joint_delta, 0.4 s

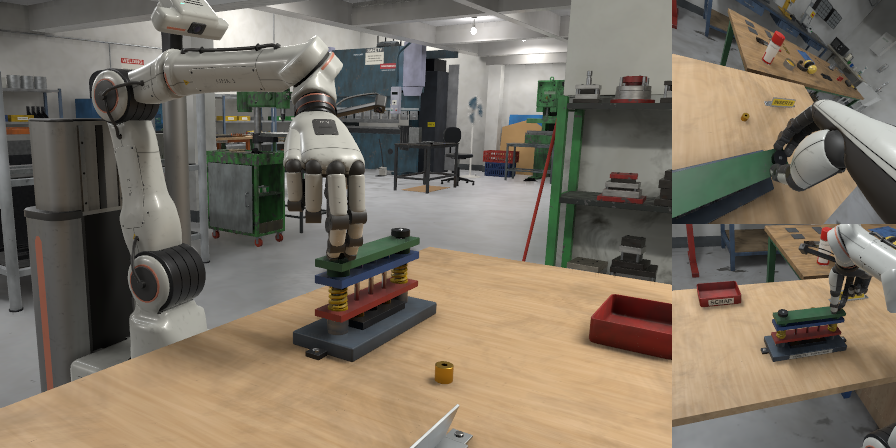R joints -2 -20 110 -54 80 35, 493 -78 1017, 2 -2 -100, 65 -76 3, 24, tips 22 42 178, 34 87 179, 9 88 179, -14 57 94, -30 55 85. Torso joints 296. Base. Camera 905 -801 1202, -49 85 -19, 86 50 1

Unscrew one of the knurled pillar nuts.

R501500502503495497482t506551476i495473489m499477488r500500495l501501495 B500500500
